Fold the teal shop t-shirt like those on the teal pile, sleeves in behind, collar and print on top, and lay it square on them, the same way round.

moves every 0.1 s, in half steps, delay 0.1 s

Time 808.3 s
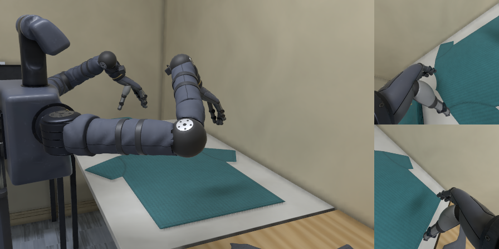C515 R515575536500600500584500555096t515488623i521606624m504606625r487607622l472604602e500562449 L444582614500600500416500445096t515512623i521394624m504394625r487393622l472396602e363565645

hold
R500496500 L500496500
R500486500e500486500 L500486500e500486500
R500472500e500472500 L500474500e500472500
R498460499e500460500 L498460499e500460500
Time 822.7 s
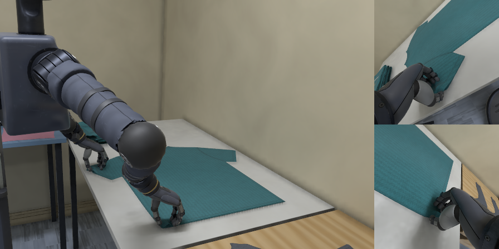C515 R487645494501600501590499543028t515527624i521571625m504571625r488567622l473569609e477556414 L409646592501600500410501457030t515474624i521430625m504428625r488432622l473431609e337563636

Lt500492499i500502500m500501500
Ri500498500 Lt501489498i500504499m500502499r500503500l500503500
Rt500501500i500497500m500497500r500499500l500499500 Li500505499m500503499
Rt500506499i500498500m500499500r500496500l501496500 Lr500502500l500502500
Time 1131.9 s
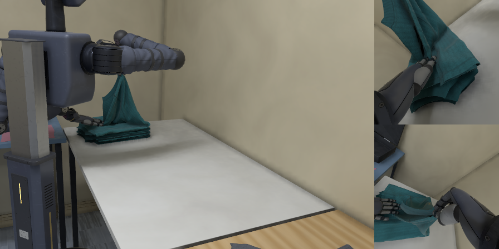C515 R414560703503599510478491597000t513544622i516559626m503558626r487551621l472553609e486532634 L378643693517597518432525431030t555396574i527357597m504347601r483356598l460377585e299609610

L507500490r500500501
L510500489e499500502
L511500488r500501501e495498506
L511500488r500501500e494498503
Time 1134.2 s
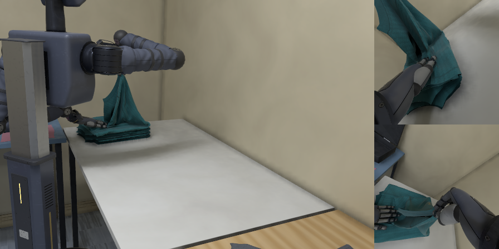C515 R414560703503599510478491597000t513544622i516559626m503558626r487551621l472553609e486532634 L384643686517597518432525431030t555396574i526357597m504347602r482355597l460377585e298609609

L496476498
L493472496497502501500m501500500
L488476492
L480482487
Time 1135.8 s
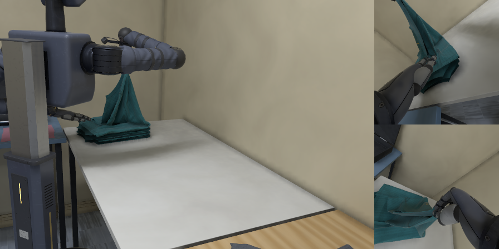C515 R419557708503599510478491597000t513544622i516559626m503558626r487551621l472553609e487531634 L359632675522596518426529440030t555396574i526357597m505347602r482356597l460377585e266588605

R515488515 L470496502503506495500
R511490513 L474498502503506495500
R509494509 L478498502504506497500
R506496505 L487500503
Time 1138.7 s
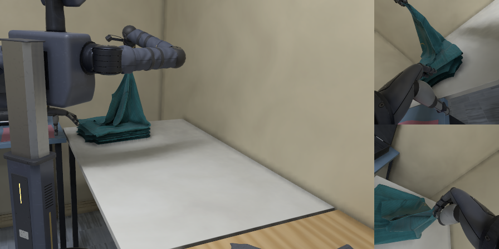C515 R423554712503599510478491597000t513544622i516559626m503558626r487551621l472553609e487530634 L352630678527594519425533443096t515510624i521396625m504396625r488396622l472397603e256577611

L516484526493490501500t500492502i500502501m500501501
L516482526493488501500t500497500i500502500m500504500r500503500
L518482527493486501500i500500499
L522480527491484500500t500499499i500502499m500504499r500504500
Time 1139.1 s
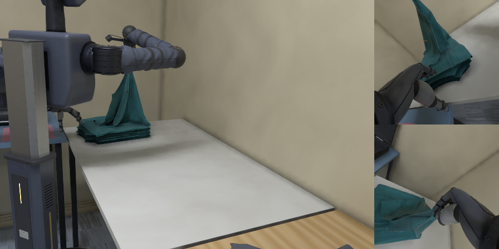C515 R423554712503599510478491597000t513544622i516559626m503558626r487551621l472553609e487530634 L355627683525596516430529435089t515504625i521401626m504399626r488399622l472399604e262585613

L524480528492482498500t500495501i500501500m500501500l500503502
L524480528492482498500t500499500i500501500m500502500l500499500
L522480527490482497500t500495500i500503500m500502500r500502500l500503501
L523480525488480496500t500487501i500507501m500505500r500504500l501505502
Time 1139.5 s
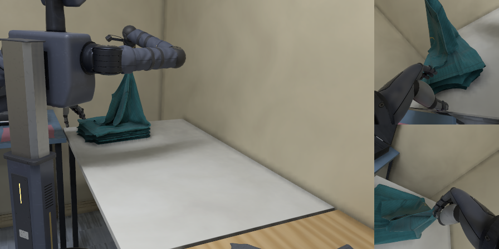C515 R423554712503599510478491597000t513544622i516559626m503558626r487551621l472553609e487530634 L360623689524596513439525425084t515501625i521403626m504402625r488403622l472400605e272595616

L524480524488478496500t500499500i500503500
L527480523488478496500t500496500i500503500r500504500l500502501
L526482520489476494500t500505499i500498499m500502500r500502500l499499500
L524482519490476493500t500500499i500502499m500504500r500503500l499500500
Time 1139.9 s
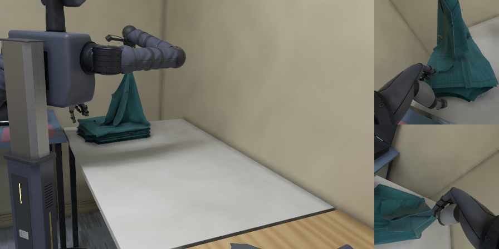C515 R423554712503599510478491597000t513544622i516559626m503558626r487551621l472553609e487530634 L365618694525596508452520415073t515496625i521408626m504407625r488407621l473408608e284603620

L525482517488474492500t500498500i500501500m500502500
L527482514488474492500t500500499i500502500m500502500
L527484509489474490500t500496500i500504500m500502500r500503500l500502501
L527484509490472488500t500487500i500509500m500504500r500504500l500504501
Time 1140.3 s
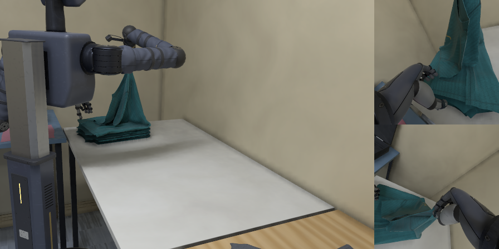C515 R423554712503599510478491597000t513544622i516559626m503558626r487551621l472553609e487530634 L371615698529595505470514406071t515495625i521409625m504410625r488410621l472408608e298610623

L527486505491472486500t500497500i500504500m500504500e548510502
L528486503493472487500t500494500i500504500m500503500r500504500l500503500e531506509
L526486502493472487500t500503500i500501500r500502500e525504513
L525488499494472486500t500499500r500504500l500503500e524504510
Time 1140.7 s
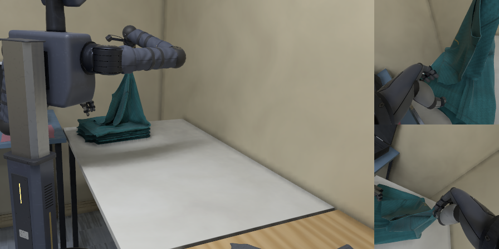C515 R423554712503599510478491597000t513544622i516559626m503558626r487551621l472553609e487530634 L377611699537593506491510401058t515488625i521416625m504414625r488414621l472413609e309612623

L525490495494472486500t500493499i500504500m500503500e520504506
L526490493496474487500t500498500m500505500r500504500l500503500e518502505
L524488492498474486500m500505500l500502500e516502504
L522492491498476486500t500496500i500503500m500501500r500503500l500503500e514502503
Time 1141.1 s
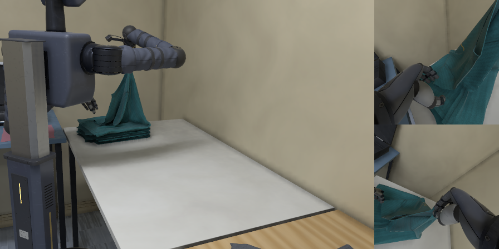C515 R423554712503599510478491597000t513544622i516559626m503558626r487551621l472553609e487530633 L383609699545589511512506401051t515484624i521420625m504417625r488418621l472417609e313613625

L521492490498476486500t500499500i500502500m500501500l500501500e512502504
L521492490497478487500t500497500i500502500m500502500l500502500e511500506
L519494490499480488500t500502500m500503500l500501500e507500508
L519496490501480489500e505500507
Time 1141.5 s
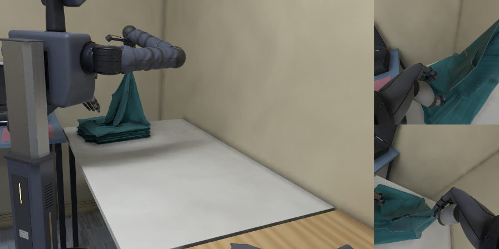C515 R423554712503599510478491597000t513544622i516559626m503558626r487551621l472553609e487530633 L388607697551584518530502405047t515483624i521422625m504420625r488421621l472419609e316613626

L514498489501482489500e508502502
L514496491500486491500e510502498
Li500499500
hold
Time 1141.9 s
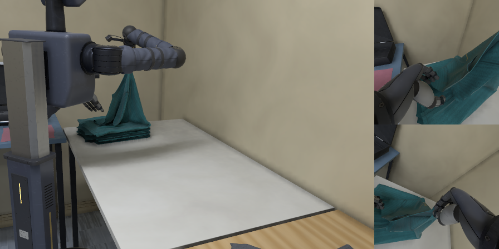C515 R423555712503599510478491597000t513544622i516559626m503558626r487551621l472553609e487530633 L391606696554580526543500410047t515484624i521423625m504422625r488421621l472420609e318613626

hold
hold
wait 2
L508498502t500498500i500502500m500501500r500502500l500501500e503500511
L515498506t500496500r500503500l500503500e506498523
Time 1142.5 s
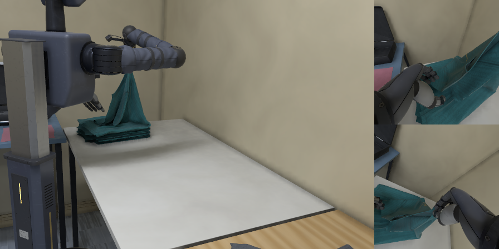C515 R423554712503599510478491597000t513544622i516559626m503558626r487551621l472553609e487530633 L392606695555580526543500410048t515484624i521422625m504422625r488421622l472420609e318613626

L522500509t501489498i500506499m500503499e507498539
L527500509t500498500i500501500m500501500r500502500l500502500e507496548
L528498510t500495499i500504500m500502500e507494551
L527498509t499502501i500501501m500502501r500502500l500502500e509492548
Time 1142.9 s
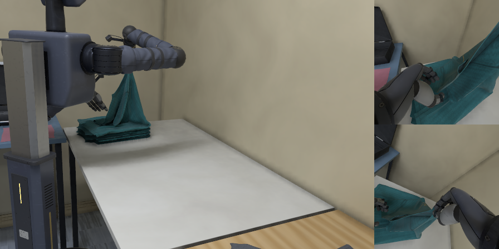C515 R423554712503599510478491597000t513544622i516559626m503558626r487551621l472553609e487530633 L397606697554580526543500410038t515478624i521426625m504424625r488424622l472423609e319613634

L523498507t500499500i500501500m500501500e512494533
L520498506t500502501m500502500e514496516
L512498504500500500500
hold
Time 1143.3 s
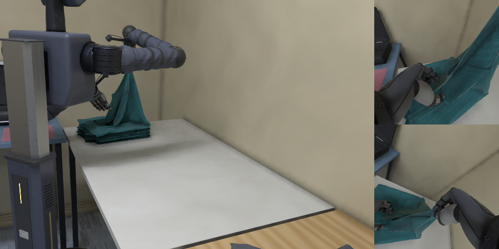C515 R423554712503599510478491597000t513544622i516559626m503558626r487551621l472553609e487530633 L401605699554580526543500410037t515478624i521427625m504426625r488426622l472424609e322612641

hold
Lt500497500i500503500m500503500r500503500l500503500
Lt500494499i500502500m500501500
Lt500498500i500502500m500502500
Lt500494499i500502500
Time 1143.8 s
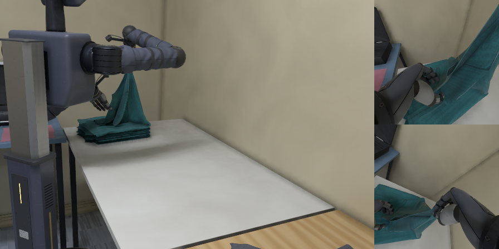C515 R423554712503599510478491597000t513544622i516559626m503558626r487551621l472553609e487530633 L401605699554580526543500410033t515476624i521429625m504429625r488428622l472427609e322612641

Lt500498500i500504500m500504500r500504500l500504500
Lt500497500i500502500m500501500
Lt501491498i500505499m500503499
Lt500498500i500501500m500501500
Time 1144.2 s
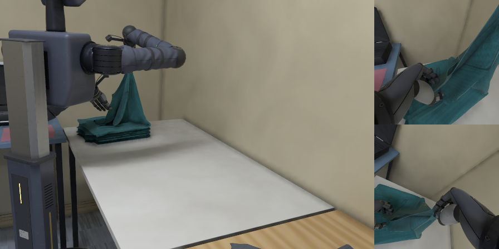C515 R423554712503599510478491597000t513544622i516559626m503558626r487551621l472553609e487530633 L401605699554580526543500410026t515472624i521432625m504431625r488432622l472430609e322612641

Lt500494498i500504499m500503499r500503500l501503500
Lt499503501i500502501m500504501
Lt500496499i500502500m500501500
Lt500503502i500500501m500501501
